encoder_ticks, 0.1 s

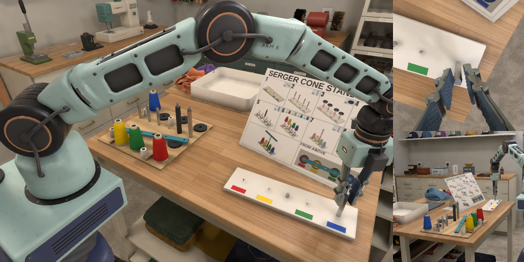R joints 48 62 -4 56 4 62 -90, 454 -505 89, 0 0 -100, 62 -78 0, 21. Torso joints 408. Base. Camera -137 -479 597, 67 50 -54, 58 -81 -3
2596,2752,2003,2686,2093,2755,1020,21,408,0,0,2048

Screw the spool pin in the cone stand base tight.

2628,2751,2073,2687,2025,2754,723,21,408,0,0,2048
